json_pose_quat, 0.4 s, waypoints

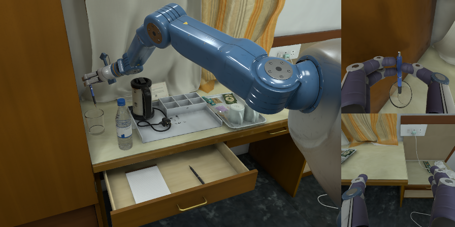R 598 -424 836, 89 28 -36, 31 -95 4, 126, tips 0 -75 146, 12 74 147, -12 74 147. L 632 741 905, 32 83 -47, 80 -50 -34, 7, tips 0 13 130, 12 -12 130, -12 -9 131. Camera -439 485 1384, 86 -7 -51, -8 -100 0
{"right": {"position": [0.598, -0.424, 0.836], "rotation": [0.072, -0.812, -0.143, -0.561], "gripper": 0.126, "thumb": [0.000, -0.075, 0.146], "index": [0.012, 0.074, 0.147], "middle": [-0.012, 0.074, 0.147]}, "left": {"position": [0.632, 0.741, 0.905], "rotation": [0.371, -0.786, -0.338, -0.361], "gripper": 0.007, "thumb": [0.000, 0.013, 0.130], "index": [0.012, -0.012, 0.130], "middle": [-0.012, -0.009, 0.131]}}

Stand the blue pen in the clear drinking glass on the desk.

{"right": {"rotation": [0.073, -0.812, -0.144, -0.561]}, "left": {"position": [0.627, 0.741, 0.863], "rotation": [0.374, -0.782, -0.350, -0.355], "gripper": 0.000, "thumb": [0.000, 0.009, 0.127], "index": [0.012, -0.008, 0.129], "middle": [-0.012, -0.005, 0.129]}}
